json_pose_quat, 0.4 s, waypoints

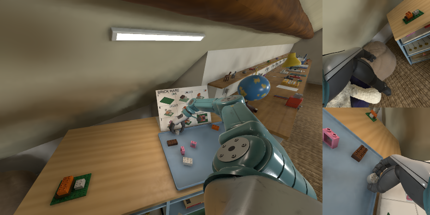R 405 -625 27, 0 0 -100, 76 66 0, 40, tips 15 19 125, 24 74 125, 6 75 125. L 431 419 193, 0 0 -100, -96 29 0, 96, tips 15 12 123, 21 -106 124, 4 -106 125. Base. Head -55 30. Camera 162 -74 567, 49 -71 -51, -82 -57 0
{"right": {"position": [0.405, -0.625, 0.027], "rotation": [0.000, 0.415, 0.910, -0.001], "gripper": 0.040, "thumb": [0.015, 0.019, 0.125], "index": [0.024, 0.074, 0.125], "middle": [0.006, 0.075, 0.125]}, "left": {"position": [0.431, 0.419, 0.193], "rotation": [0.001, 0.595, -0.804, 0.001], "gripper": 0.096, "thumb": [0.015, 0.012, 0.123], "index": [0.021, -0.106, 0.124], "middle": [0.004, -0.106, 0.125]}, "base": [0.000, 0.000, 0.000], "head": [-0.968, 0.531]}

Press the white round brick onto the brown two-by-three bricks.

{"right": {"gripper": 0.027, "thumb": [0.015, 0.027, 0.125], "index": [0.024, 0.067, 0.125], "middle": [0.006, 0.069, 0.125]}}
